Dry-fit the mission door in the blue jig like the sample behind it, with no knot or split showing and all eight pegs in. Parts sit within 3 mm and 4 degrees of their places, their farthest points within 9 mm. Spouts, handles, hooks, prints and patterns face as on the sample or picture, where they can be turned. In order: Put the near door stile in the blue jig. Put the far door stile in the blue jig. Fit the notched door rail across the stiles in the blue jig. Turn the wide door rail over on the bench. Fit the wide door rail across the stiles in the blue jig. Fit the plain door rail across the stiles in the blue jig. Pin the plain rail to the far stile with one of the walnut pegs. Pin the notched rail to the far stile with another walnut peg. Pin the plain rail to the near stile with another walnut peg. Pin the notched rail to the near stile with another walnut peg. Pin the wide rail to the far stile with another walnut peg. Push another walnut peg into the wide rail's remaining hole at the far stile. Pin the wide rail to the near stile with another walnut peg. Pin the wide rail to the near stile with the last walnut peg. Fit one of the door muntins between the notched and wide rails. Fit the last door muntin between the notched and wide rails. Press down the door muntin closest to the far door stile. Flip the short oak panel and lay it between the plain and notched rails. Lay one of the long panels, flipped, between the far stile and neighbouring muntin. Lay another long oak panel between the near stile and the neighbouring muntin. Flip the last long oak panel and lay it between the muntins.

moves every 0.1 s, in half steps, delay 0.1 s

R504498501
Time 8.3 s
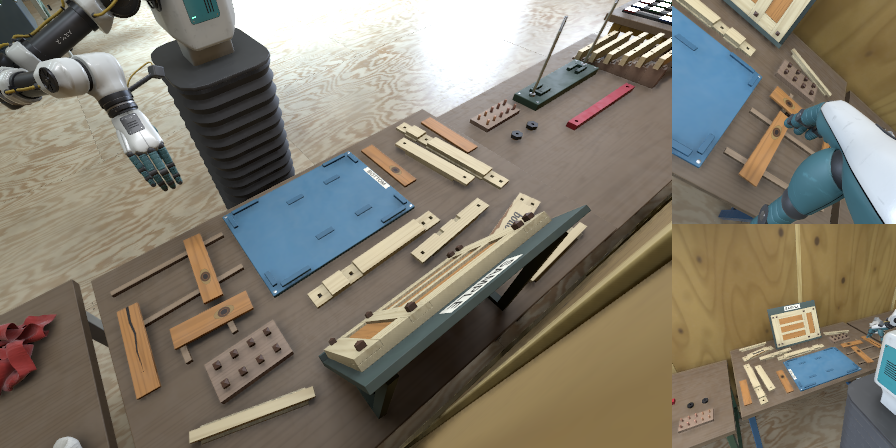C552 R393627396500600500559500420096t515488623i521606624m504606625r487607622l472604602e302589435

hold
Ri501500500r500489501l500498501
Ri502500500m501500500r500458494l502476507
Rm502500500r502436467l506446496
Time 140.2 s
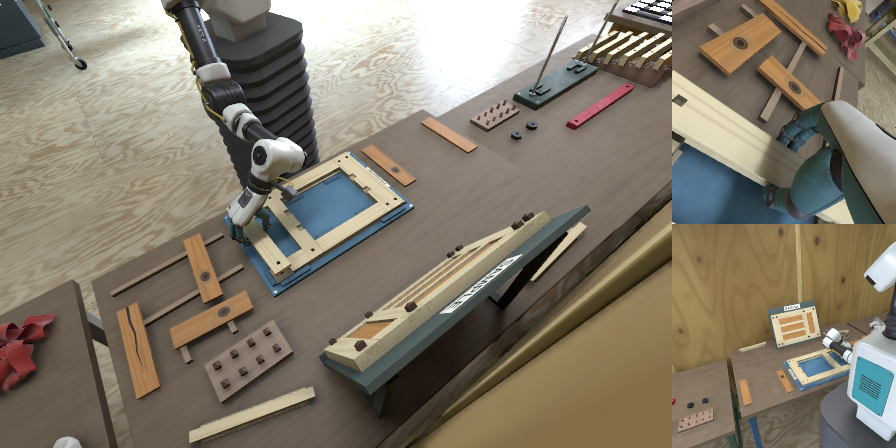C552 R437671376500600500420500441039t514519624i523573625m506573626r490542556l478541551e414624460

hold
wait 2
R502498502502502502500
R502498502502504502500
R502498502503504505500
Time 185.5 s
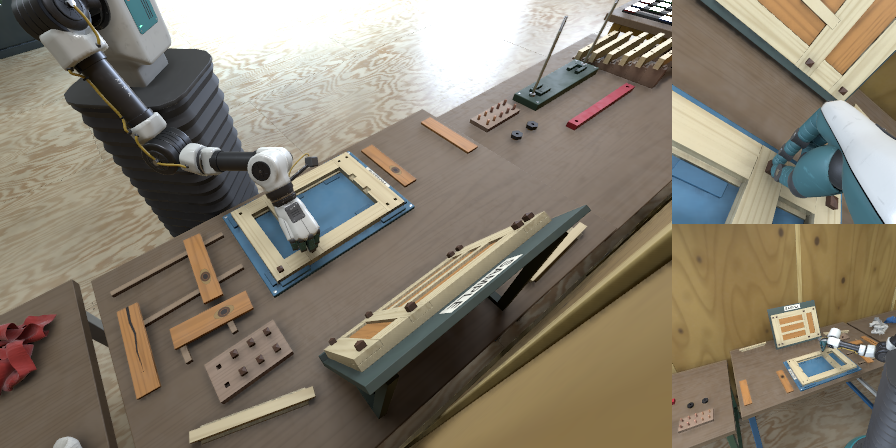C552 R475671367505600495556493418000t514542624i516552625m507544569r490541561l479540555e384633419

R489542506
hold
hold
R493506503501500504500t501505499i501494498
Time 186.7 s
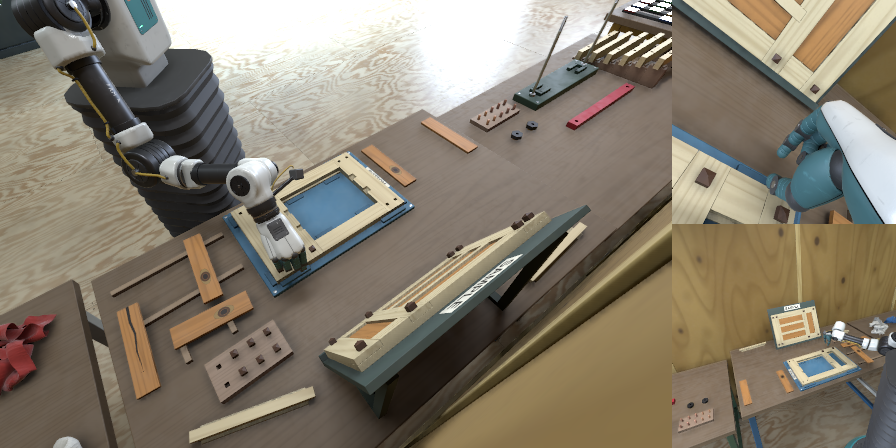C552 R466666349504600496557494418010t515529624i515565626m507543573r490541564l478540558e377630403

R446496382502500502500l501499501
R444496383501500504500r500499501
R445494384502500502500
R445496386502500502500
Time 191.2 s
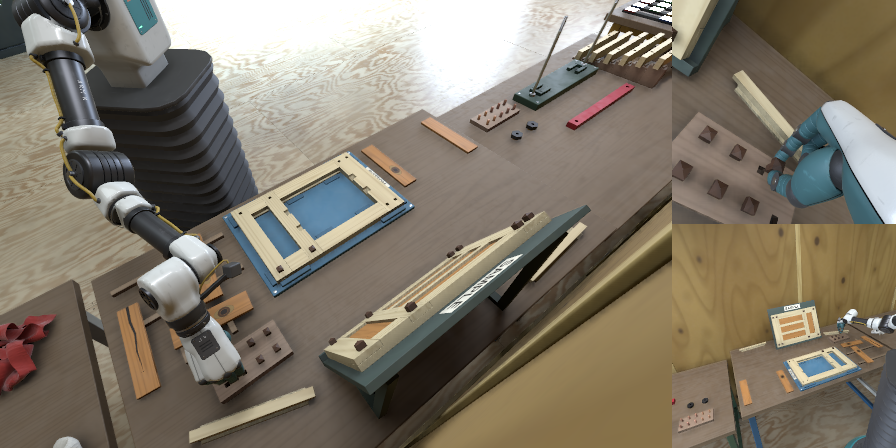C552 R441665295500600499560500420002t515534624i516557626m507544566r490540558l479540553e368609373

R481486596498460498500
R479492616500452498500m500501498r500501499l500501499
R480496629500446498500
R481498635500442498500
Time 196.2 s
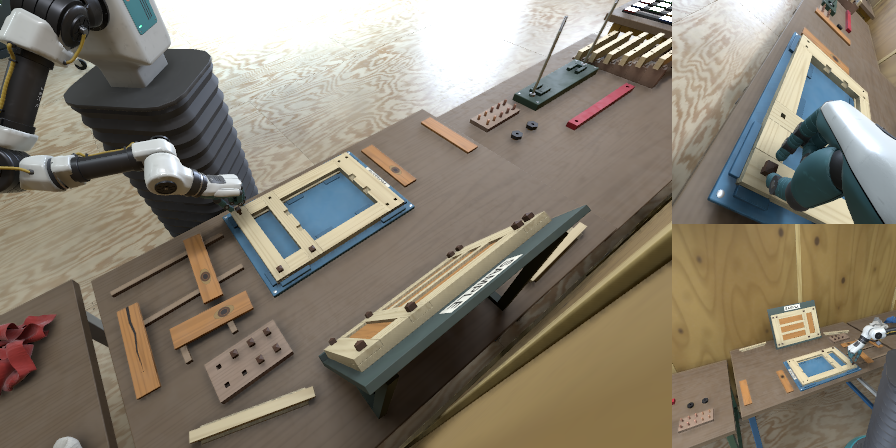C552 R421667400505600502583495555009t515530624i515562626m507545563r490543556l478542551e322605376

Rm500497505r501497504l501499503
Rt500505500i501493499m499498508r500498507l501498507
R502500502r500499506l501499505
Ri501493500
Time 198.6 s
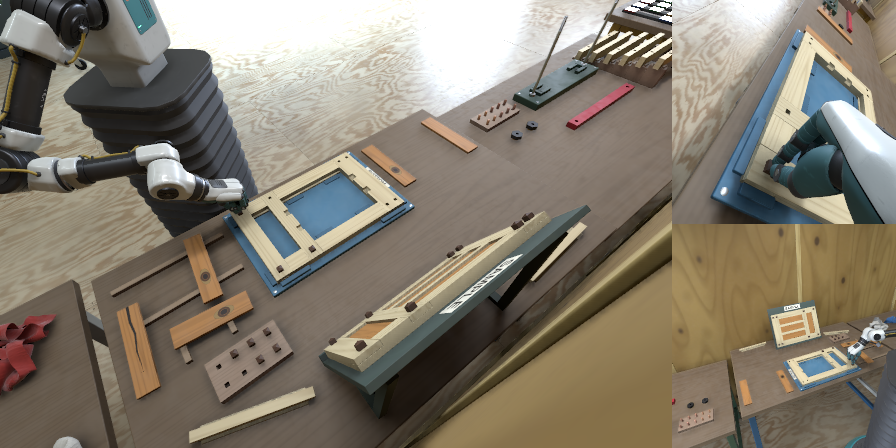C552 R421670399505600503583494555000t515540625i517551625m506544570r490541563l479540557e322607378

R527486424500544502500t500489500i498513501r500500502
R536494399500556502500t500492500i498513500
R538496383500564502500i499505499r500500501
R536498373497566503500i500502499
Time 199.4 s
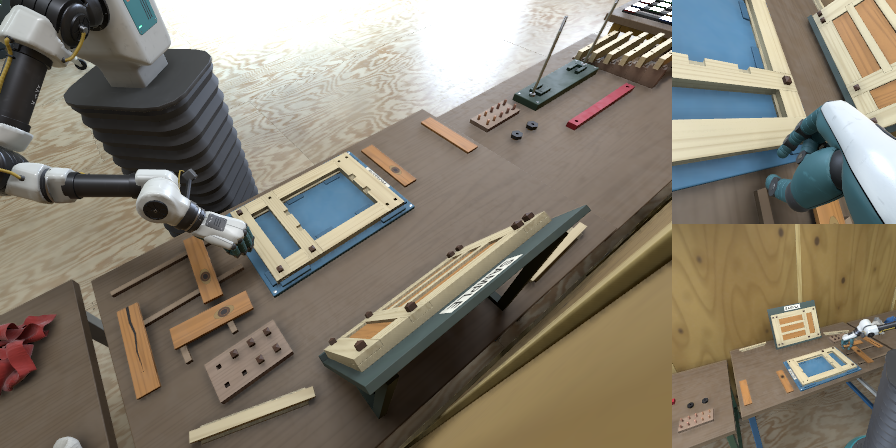C552 R432667360504600500599496489011t515529624i515565625m506544574r490540566l478539559e329598368

R504498360499554504500
R504496362499556504500
R507496362500560502500
R511498365500562502500
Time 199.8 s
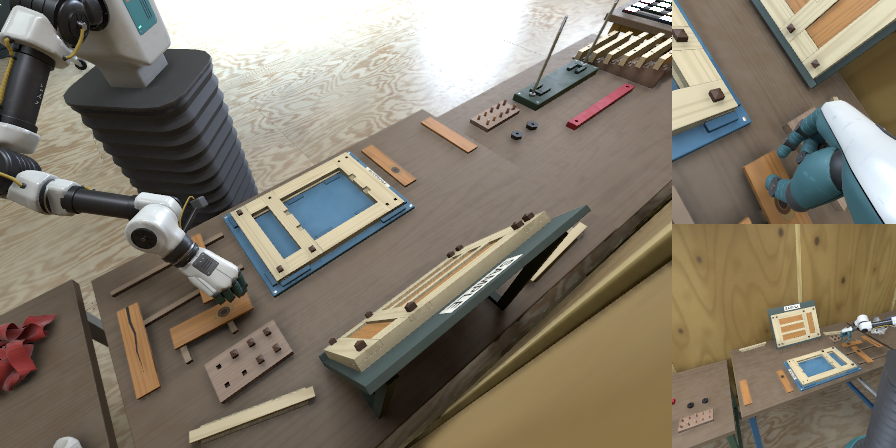C552 R433667332502600500588499453011t515529624i515565625m506544574r490540566l478539559e335599367

R514498380500556502500
R513500403500548502500
R510504435500532502500
R506510464500520502500
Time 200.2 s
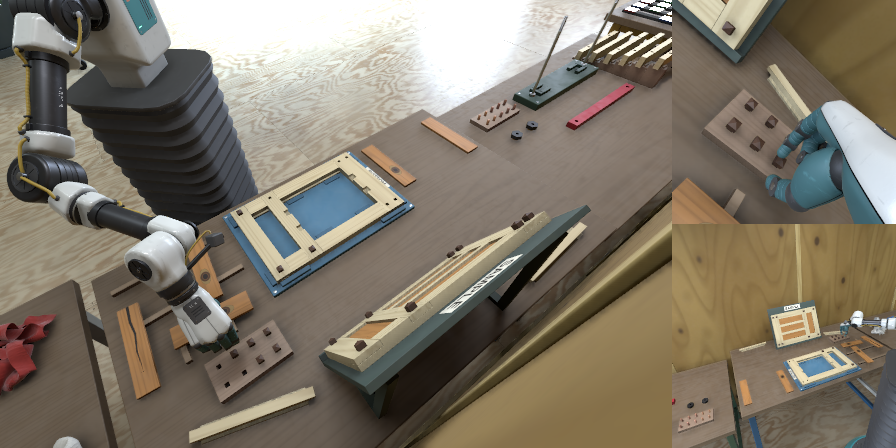C552 R435666308501600500565500424011t515529624i515565625m506544574r490540566l478539559e351609371

R503506488
hold
hold
hold
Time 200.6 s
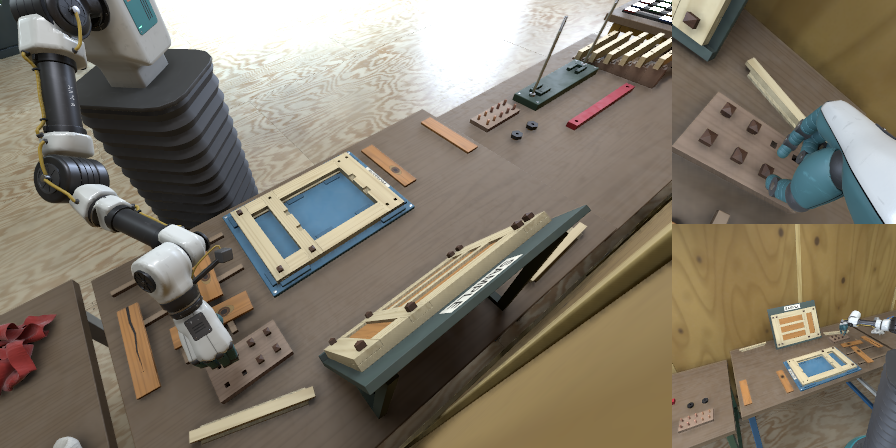C552 R436668303500600501558500418011t515529624i515565625m506544574r490540566l478539559e358611373

hold
hold
R497496503
hold
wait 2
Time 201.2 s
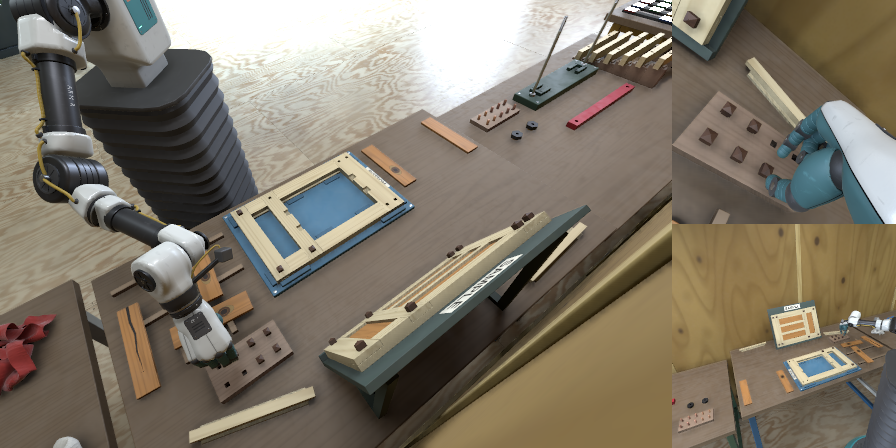C552 R436668303500600500558500418011t515529624i515565625m506544574r490540566l478539559e358611373

R500506502
R500516502
R499524504
R500524502
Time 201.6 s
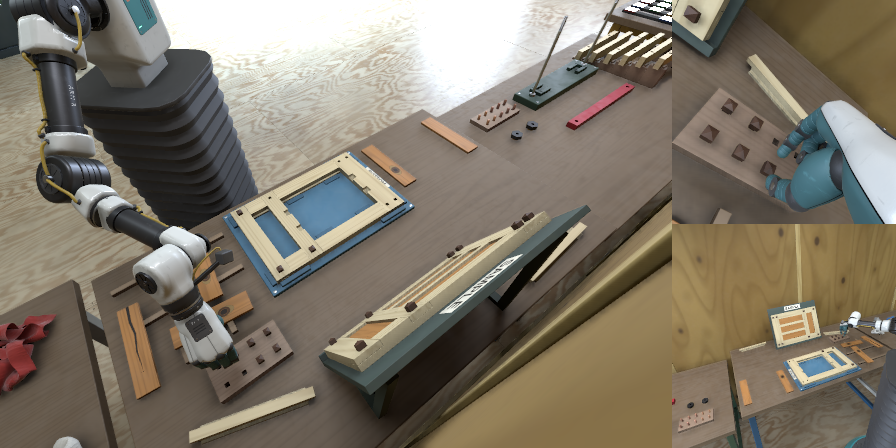C552 R435671303500600500558500419011t515529624i515565625m506544574r490540566l478539559e359612374

R499522504
R500516502
R499508504
hold
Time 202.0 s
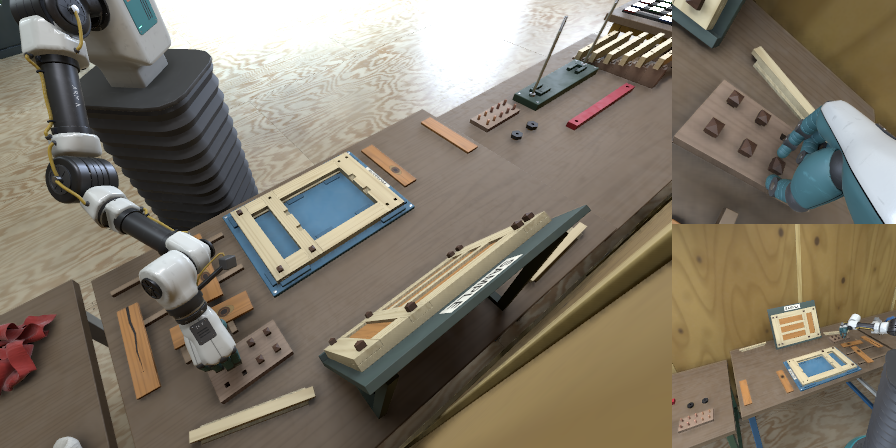C552 R435675303500600500558500419011t515529624i515565625m506544574r490540566l478539559e361614376

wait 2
Rt500506500i500495500
hold
Ri500495500
Rt500505500i501494500
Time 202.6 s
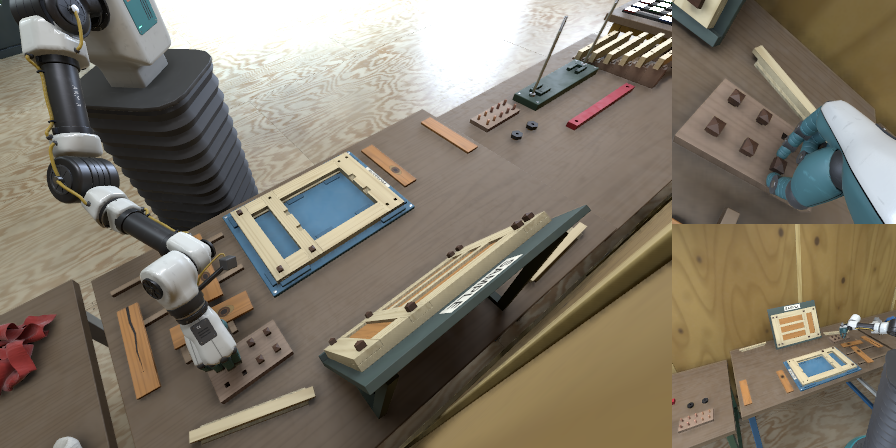C552 R435675303500600500558500418004t515533624i515561626m506544574r490540566l478539559e361614376

Rt500501500i500498500
Rt500506498i501494498m500500499r500500499l501500499
Rt501511496i502490496m500500497r500500497l501500497
Rt501513495i502488495
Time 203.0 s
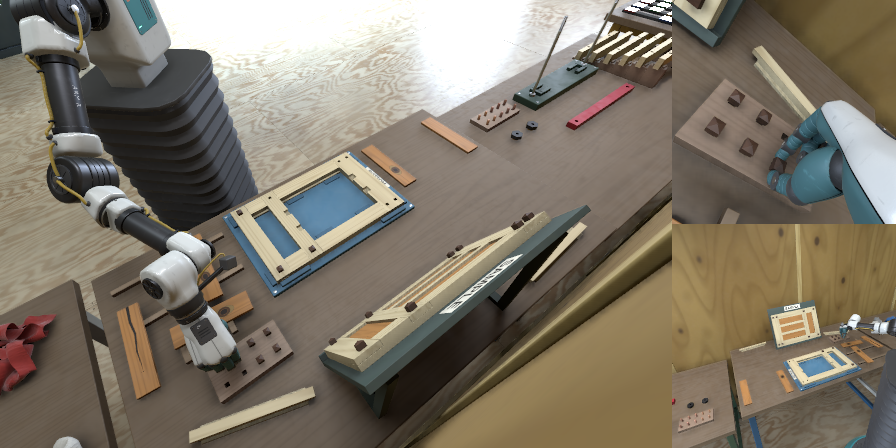C552 R435675303500600500558500418003t515534625i516559626m506544574r490540566l479539559e361614376

R500492502m500500497r500500497
R500484502t502513496i502487496m500500497r500500497l501501497
R500476502m500500497
R499472504m500500497r500500497
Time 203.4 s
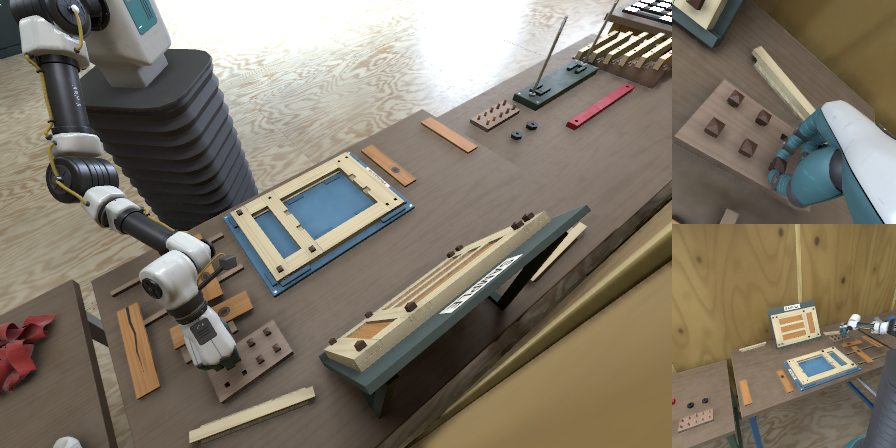C552 R435674303500600500558500418002t515535624i516559625m506544570r490540562l479539555e360613375

R499462506m500500497r500500497l500500498
R498448510500496500500
R502446527500488500500m500500497r500501497l500500498
R504462556500478500500
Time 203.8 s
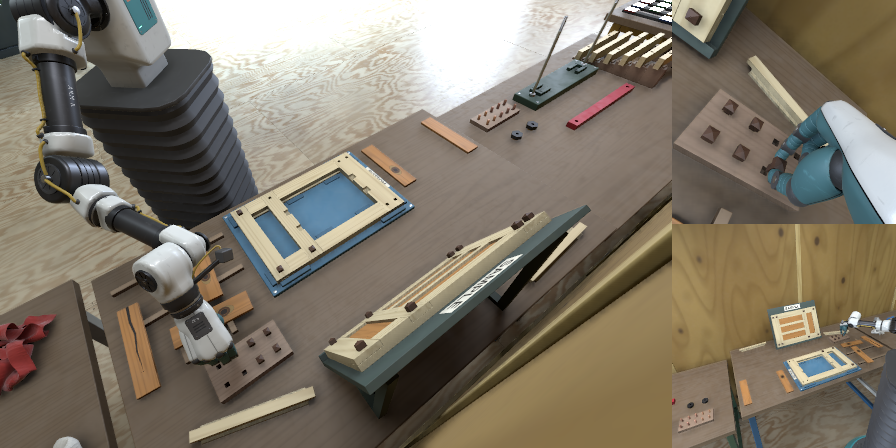C552 R435668303500600500558500419002t515535624i516559626m506544567r490540559l479540553e357611373

R505480589500466500500m500500497l500501499
R507490618498454500500
R508494633498446498500m500501498r499501499l500501499
R511498639500444498500
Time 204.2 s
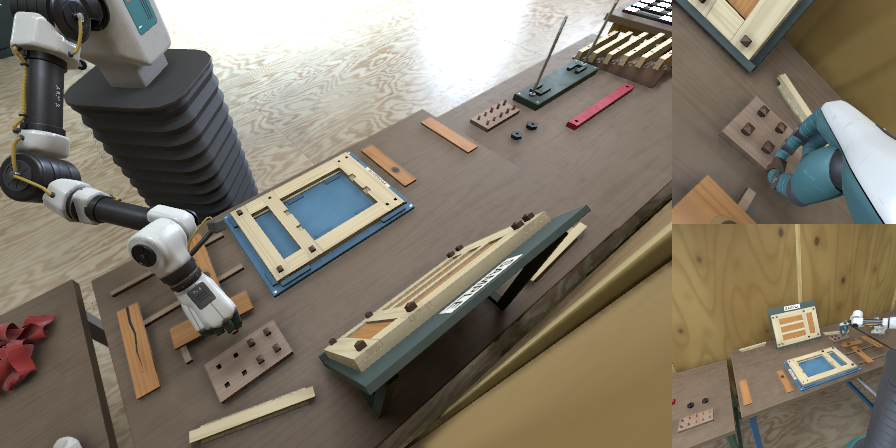C552 R436663318500600499574499433002t515535624i516559626m506544564r490541557l479541552e345606370

R509498637500444498500
R509498637500444498500r500502499l500501500
R509498639500444498500
R509498639502444498500
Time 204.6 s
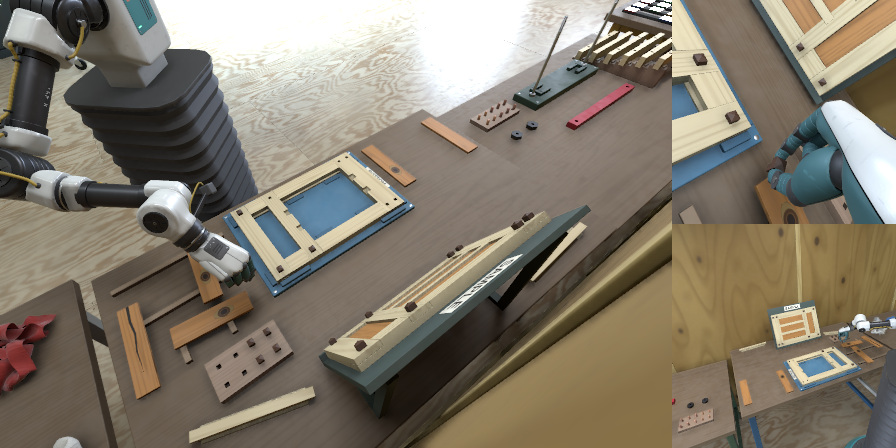C552 R438663345502600498594498465002t515535624i516559626m506545563r490542556l478541551e336604370

R509498639502444498500
R509498639500444498500
R509498639500444498500
R507498639500442498500
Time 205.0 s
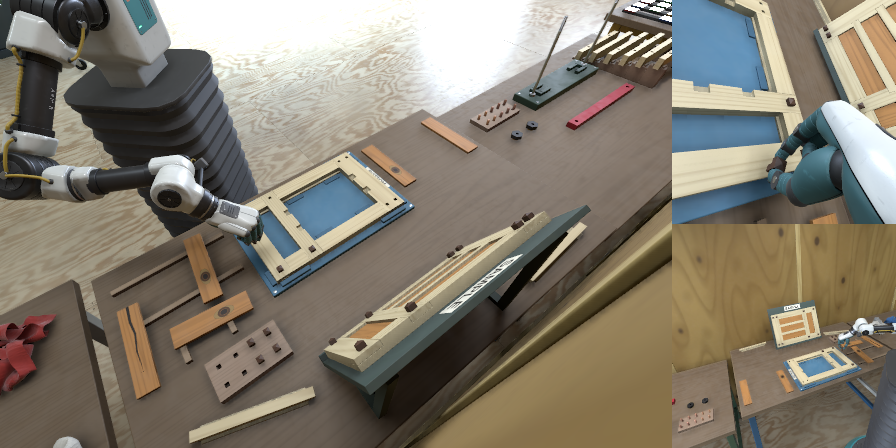C552 R439663372503600499600497502002t515535624i516559626m506545563r490543556l478542551e334612377

R507498637502444498500
R508498635502444498500
R509498621502450498500
R507500600502458498500
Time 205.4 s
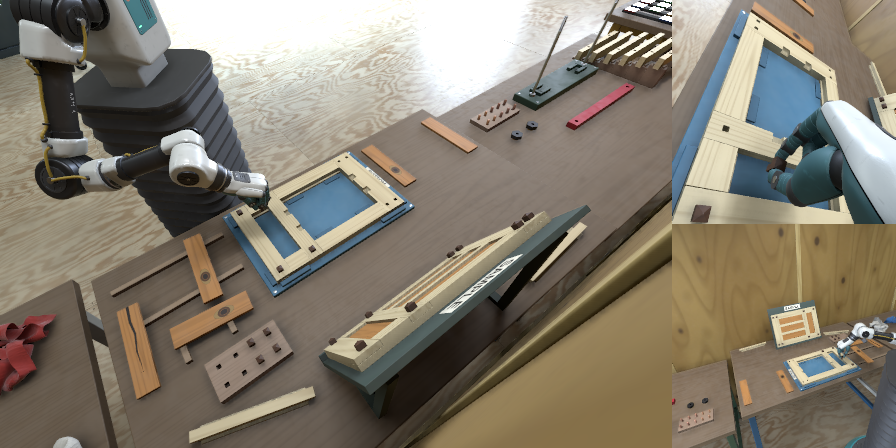C552 R440663399504600501592496539002t515535624i516559626m506545563r490543556l478542551e338627394

R505508569502472500500
R503520535500486500500
R501522513500496500500
R500514502
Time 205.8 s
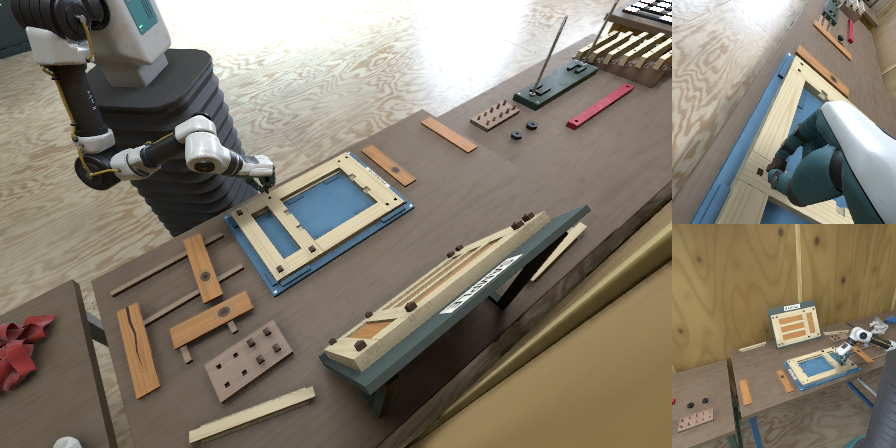C552 R440665414504600503581495558002t515535624i516559626m506545563r490543556l478542551e344635410

hold
hold
hold
hold
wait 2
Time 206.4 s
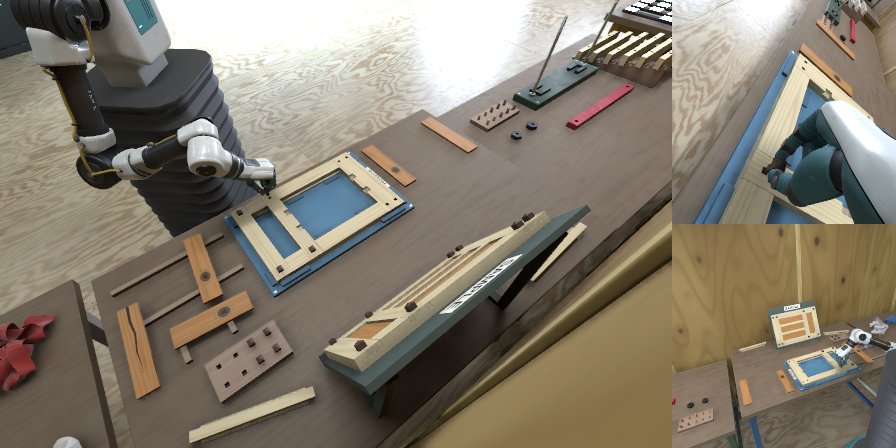C552 R440667414504600503581495558002t515535624i516559626m506545563r490543556l478542551e344636411

R504498501
hold
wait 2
R500502502500504500500
R499506504500506500500
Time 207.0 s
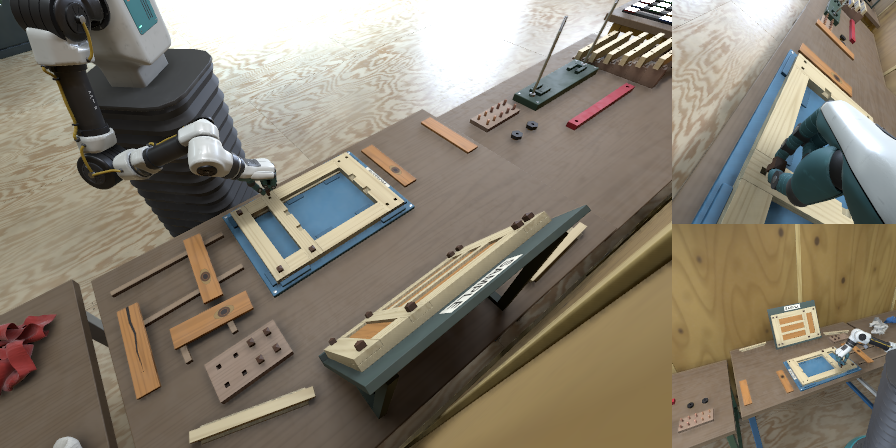C552 R441667414504600503581495558002t515535624i516559626m506545563r490543556l478542551e344636411

R499510504500508500500
R501508504500506500500t503512496
R502510502
R502510502
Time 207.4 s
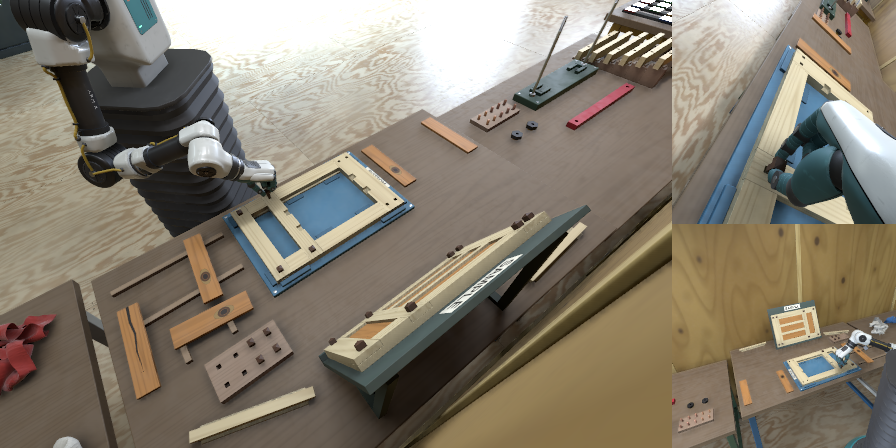C552 R441669414505600503584495554002t516535624i516558626m506545563r490543556l478542551e343636413

R500512500
R500512502
R498512502
hold
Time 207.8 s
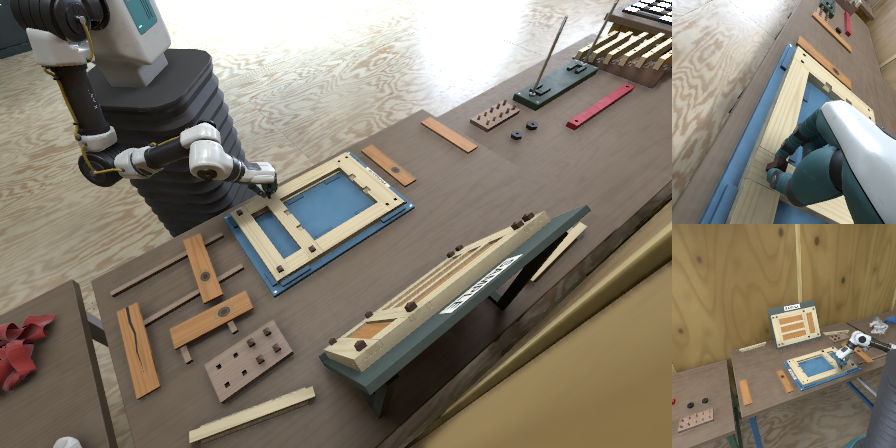C552 R440671414505600503584494554002t517535624i516559626m506545563r490543556l478542551e343636414

hold
hold
R502496502497498497500
R502498502495498495500t500510497
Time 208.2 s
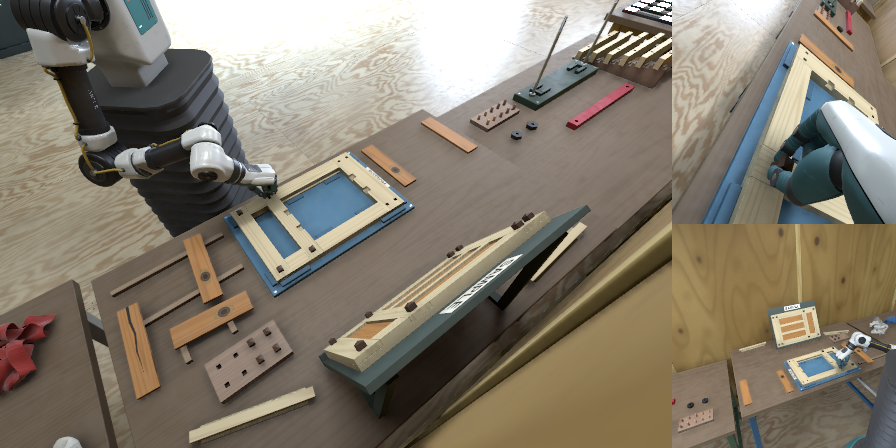C552 R440672414505600503584495554000t517537623i517556625m506545563r490543556l478542551e343636414

R501498504493496494500
R501498504493496494500
R501498504493496494500
R502500502493496492500
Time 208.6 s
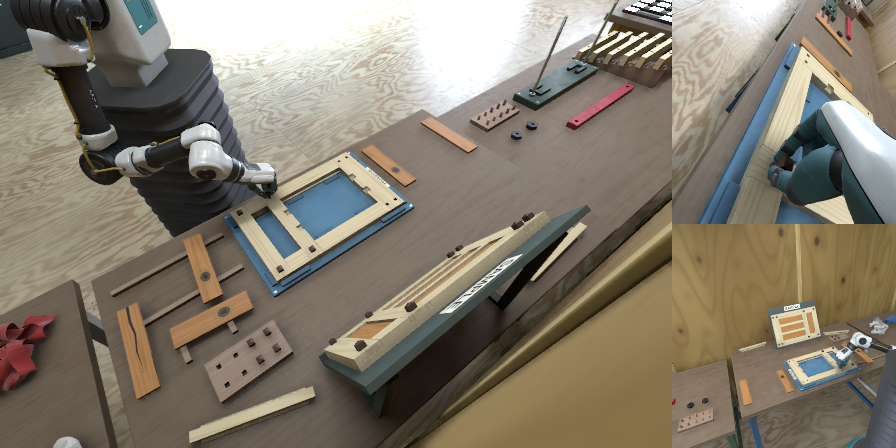C552 R441672414509600499582494556000t517537623i517556625m506545563r490543556l478542551e342637416

R502500502493496492500
R502498502493496492500
R501498504493496494500
R501498504493496494500
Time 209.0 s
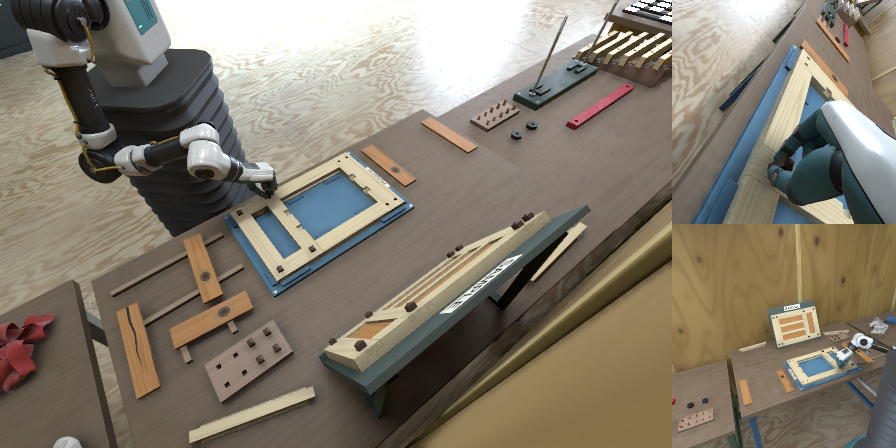C552 R441672414514599495580492559000t517537623i517556625m506545563r490543556l478542551e341637418

R501500504493496494500
R502498502495496495500
R502498502497498495500
hold
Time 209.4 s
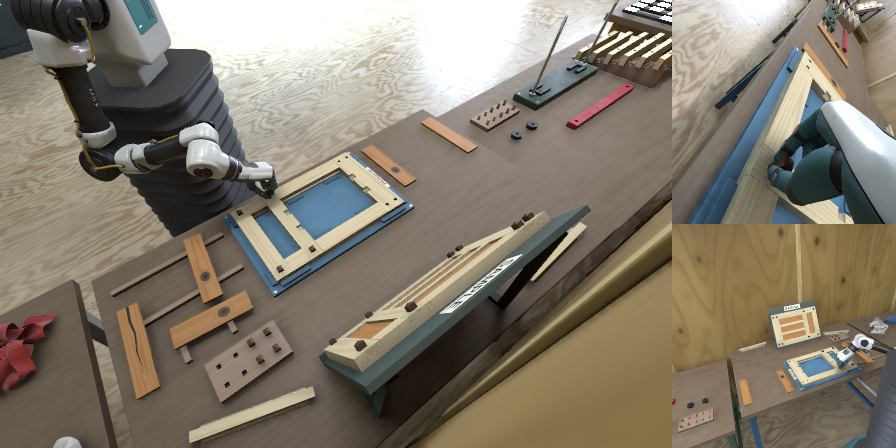C552 R441672414518598491578492561000t517537623i517556625m506545563r490543556l478542551e340637420

hold
Rt499509497
hold
Rt500512496i502486494
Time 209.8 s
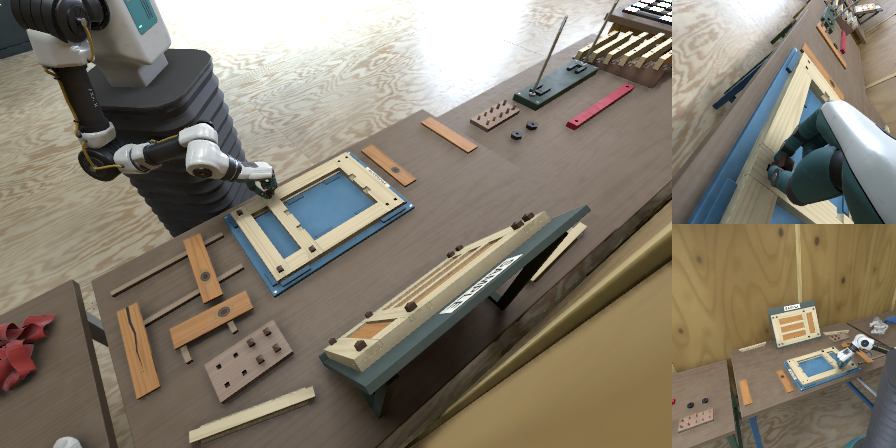C552 R441672414518598491578491561000t516537623i517556625m506545563r490543556l478542551e339637420

R500500502t501513496i502485494
R500502502t501514496
R500504502t501514495
R500504502
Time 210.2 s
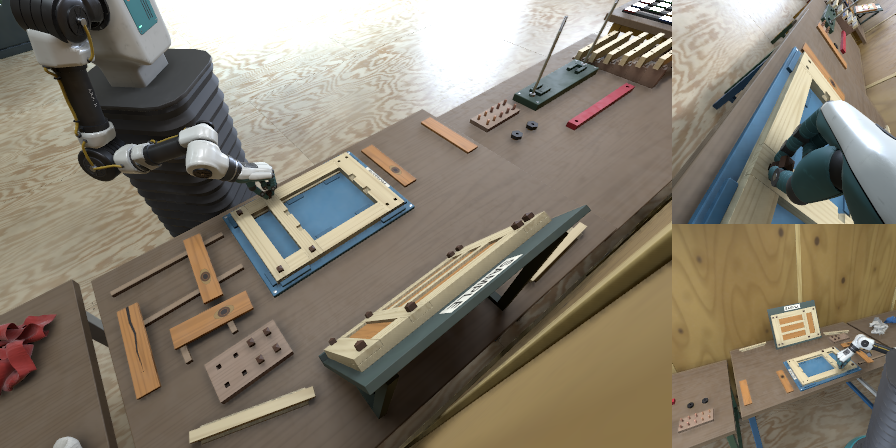C552 R441673414518598491578491561000t516538624i516556625m506545563r490543556l478542551e339637420

R500506502
hold
hold
Rt501510497i502488495
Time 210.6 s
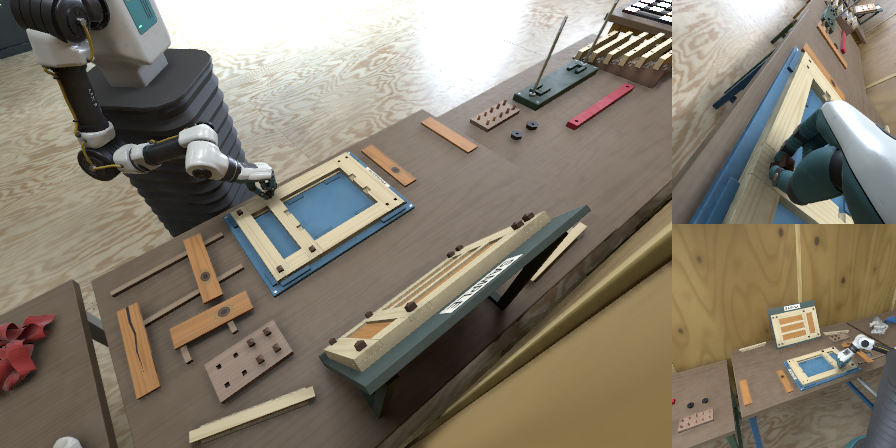C552 R441673414519598491578491561000t515538623i516556625m506545563r490543556l478542551e339637421

R502502502t501503499i501496499
Rt500499500i500501500
R502500502t500497500i499503500
Rt500495500i499504499
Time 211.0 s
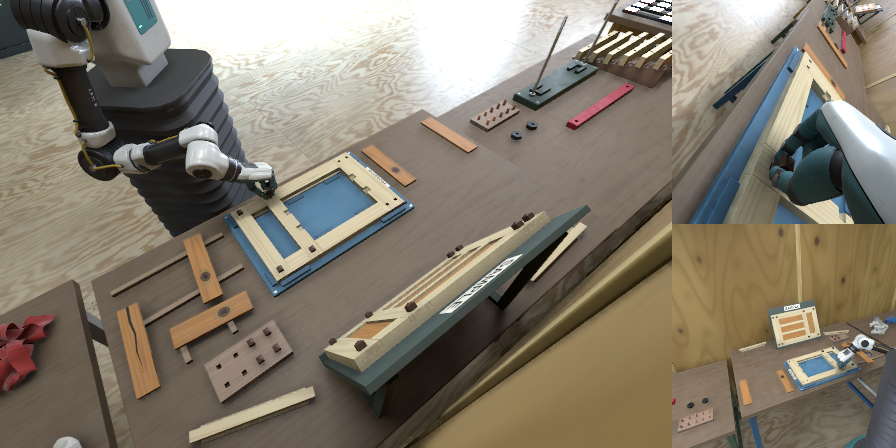C552 R441673414518598491578491561000t515538623i516558625m506545563r490543556l478542551e339637421

R502498500t500491501i499507500m500498503r500498503l501498502
R500496500t500489501i499507500m500499504r500499503l500499503
Rt500488502m500500506r500498506l501498506
R502496502501500504500t500491501i500502500m500500504r500499503l500499503
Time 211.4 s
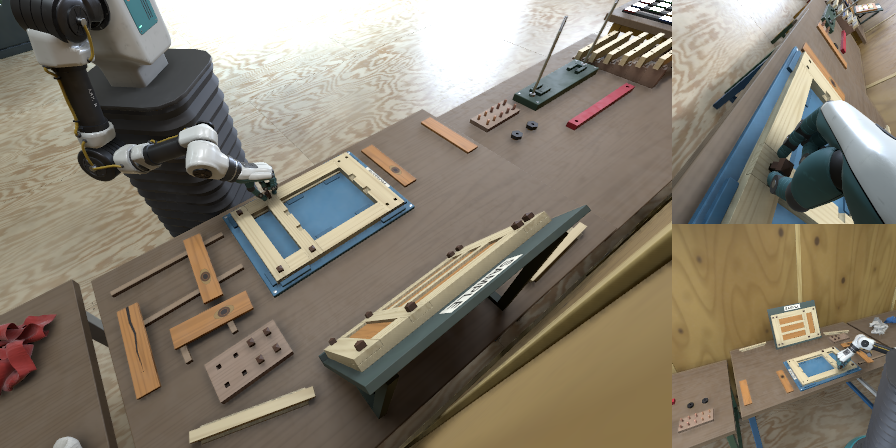C552 R441673414518598491578491561010t515530624i515565625m507544566r490542559l478541553e339637420

R502494502503500507500t500493501m500498505r500497504l501498503
R502492500504500509500t501494501m500498504r500498503l501499503
R504492499504502509500t501501500m500499504r500499503
R504492499504502509500t500505500
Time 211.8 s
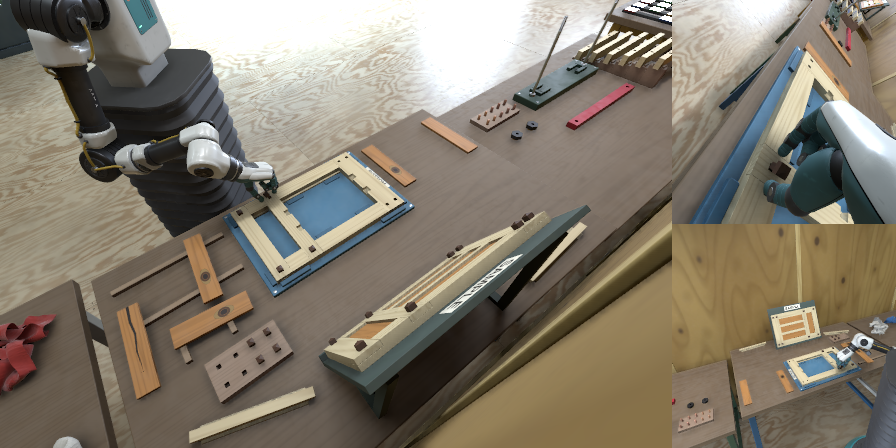C552 R441672414514599493579493561017t515522625i515566625m507542571r490539564l479539558e340637419

R504494501504500509500r500501501
R502492500504500509500m500501501r500501501
R502492500504500509500l500500501
R502494500504502509500r500500501
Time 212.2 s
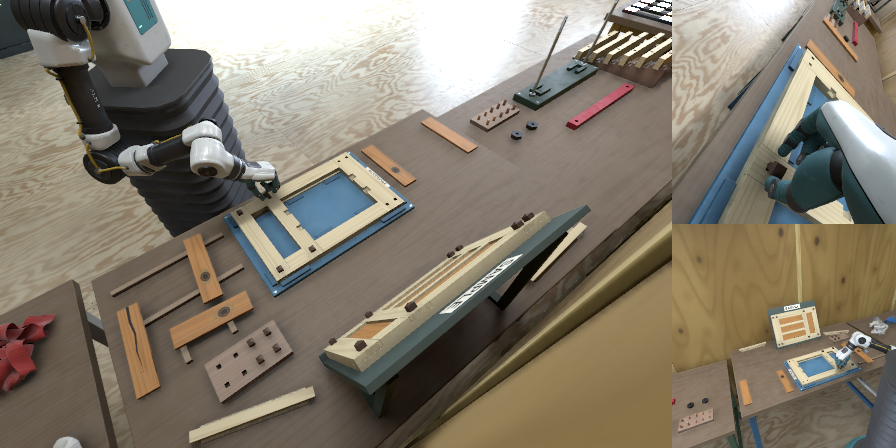C552 R441671414508600496580497560013t515527625i515566625m507543573r490540565l479539559e344637417

R504494501504502509500t500502499
R504494501504500509500
R504492501504500509500
hold
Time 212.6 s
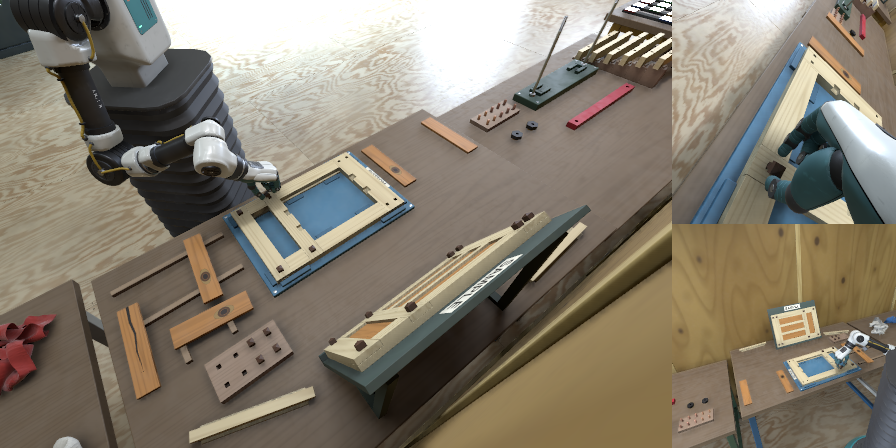C552 R441670414501600498580500560013t515527624i515566625m507543574r490540566l479539560e347637416

Rt500502500
hold
Rt500502500
hold
R501498504t500504500i500498500
Rt501513497i502489497m500500499r500501498l500501498
R503498505t502523492i503479493m500500497r500500497l501500497
